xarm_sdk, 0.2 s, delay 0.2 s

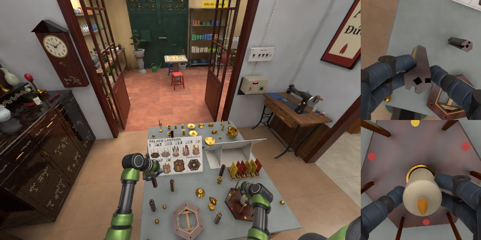R 473 -467 895, 3 -16 -99, -96 -28 2, 30, tips 0 -24 145, 12 23 146, -12 23 146. L 575 97 1085, 17 4 -99, 22 -98 0, 17, tips 0 16 145, 12 -16 146, -12 -20 146. Base. Head -6 38. Camera 120 -11 1841, 78 -9 -61, -11 -99 0
right.set_servo_cartesian([472.8, -467.2, 895.5, 178.9, -9.3, -73.8])
right.set_gripper_position(200)
right.move_thumb(0.0, -23.7, 144.5)
right.move_index(11.5, 23.0, 146.2)
right.move_middle(-11.5, 23.2, 146.3)
left.set_servo_cartesian([575.1, 96.9, 1084.9, 179.9, -9.9, 12.5])
left.set_gripper_position(117)
left.move_thumb(0.0, 16.5, 145.1)
left.move_index(11.5, -15.7, 145.5)
left.move_middle(-11.5, -20.3, 146.5)
base.move(0.0, 0.0, 0.0)
head.move(-6.3, 37.8)

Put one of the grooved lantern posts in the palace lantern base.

right.set_servo_cartesian([473.0, -467.2, 886.8, 178.9, -9.4, -73.8])
right.set_gripper_position(103)
right.move_thumb(0.0, -12.3, 140.7)
right.move_index(11.5, 12.6, 143.2)
right.move_middle(-11.5, 12.2, 143.3)
left.set_servo_cartesian([575.2, 97.0, 1085.1, 179.9, -9.9, 12.5])
left.set_gripper_position(16)
left.move_thumb(0.0, 8.9, 142.8)
left.move_index(11.5, -12.5, 144.4)
left.move_middle(-11.5, -10.3, 143.4)
